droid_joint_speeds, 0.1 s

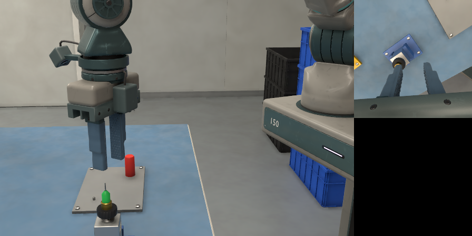R joints -28 42 -20 85 17 55 52, 624 149 156, 1 0 -100, -75 -66 -1, 34. Torso joints 540. Camera 733 703 395, -35 -88 -31, -93 37 0

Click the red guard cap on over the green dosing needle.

[0.27, -0.21, 0.01, 0.56, 0.01, -0.35, -0.39, 0.69, 0.000]
